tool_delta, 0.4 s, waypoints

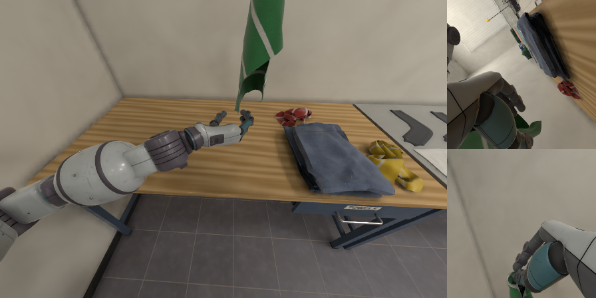R 117 -167 474, -85 45 27, 6 -43 90, 0, tips 21 47 153, 32 63 155, 5 58 153. L 32 282 440, 26 1 97, -97 0 26, 46, tips 21 -25 154, 30 -91 154, 6 -91 155. Base. Head 5 45. Camera 1327, 0 71 71, 100 0 0

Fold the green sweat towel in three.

R500500500500500500501t504531487i497481491m502493496 L502500539500500500501t499500500m500500500
